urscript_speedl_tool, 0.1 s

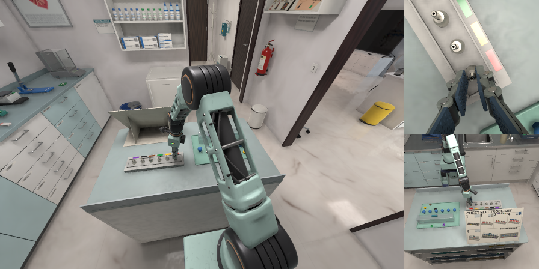R -164 648 521, -16 99 1, 13 1 99, 16. Base. Camera 1572, 0 68 73, 100 0 0

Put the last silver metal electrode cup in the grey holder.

speedl(in_tool([0.000, 0.000, 0.000, 0.00, 0.00, 0.00]), a=5)
rq_move(218)
set_base([0.000, 0.000, 0.00])
